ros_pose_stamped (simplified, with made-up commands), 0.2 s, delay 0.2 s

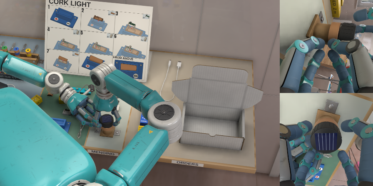R 382 72 78, 0 1 -100, -99 -15 0, 59, tips 0 -36 123, 36 0 123, 0 36 123, -36 0 123. L 371 113 38, 14 -94 -31, 73 -12 68, 12, tips 0 12 123, 12 0 124, 0 -13 124, -12 0 124. Base. Camera -279 -766 1320, 48 49 -72, 72 -69 1
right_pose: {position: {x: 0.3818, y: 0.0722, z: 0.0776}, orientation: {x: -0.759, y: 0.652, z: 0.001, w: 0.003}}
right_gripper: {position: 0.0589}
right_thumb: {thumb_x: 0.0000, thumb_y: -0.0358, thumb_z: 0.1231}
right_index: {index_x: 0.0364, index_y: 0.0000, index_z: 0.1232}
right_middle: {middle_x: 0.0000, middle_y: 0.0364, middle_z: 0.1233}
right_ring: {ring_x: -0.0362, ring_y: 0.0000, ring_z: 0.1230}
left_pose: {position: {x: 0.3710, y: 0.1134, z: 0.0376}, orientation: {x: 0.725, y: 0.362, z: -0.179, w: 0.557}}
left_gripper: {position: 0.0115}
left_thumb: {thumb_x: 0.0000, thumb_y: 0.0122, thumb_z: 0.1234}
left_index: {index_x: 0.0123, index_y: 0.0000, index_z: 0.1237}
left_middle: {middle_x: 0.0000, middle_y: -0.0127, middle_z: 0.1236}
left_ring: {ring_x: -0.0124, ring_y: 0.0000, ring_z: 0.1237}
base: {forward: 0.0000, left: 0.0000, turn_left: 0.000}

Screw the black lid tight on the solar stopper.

right_pose: {position: {x: 0.3821, y: 0.0725, z: 0.0732}, orientation: {x: -0.852, y: 0.524, z: -0.002, w: 0.003}}
right_gripper: {position: 0.0279}
right_thumb: {thumb_x: 0.0000, thumb_y: -0.0153, thumb_z: 0.1176}
right_index: {index_x: 0.0102, index_y: 0.0000, index_z: 0.1155}
right_middle: {middle_x: 0.0000, middle_y: 0.0095, middle_z: 0.1146}
right_ring: {ring_x: -0.0103, ring_y: 0.0000, ring_z: 0.1153}
left_pose: {position: {x: 0.3709, y: 0.1134, z: 0.0377}, orientation: {x: 0.725, y: 0.362, z: -0.179, w: 0.557}}
left_gripper: {position: 0.0000}
left_thumb: {thumb_x: 0.0000, thumb_y: 0.0089, thumb_z: 0.1232}
left_index: {index_x: 0.0090, index_y: 0.0000, index_z: 0.1231}
left_middle: {middle_x: 0.0000, middle_y: -0.0094, middle_z: 0.1230}
left_ring: {ring_x: -0.0091, ring_y: 0.0000, ring_z: 0.1230}
base: {forward: -0.0003, left: 0.0000, turn_left: 0.000}
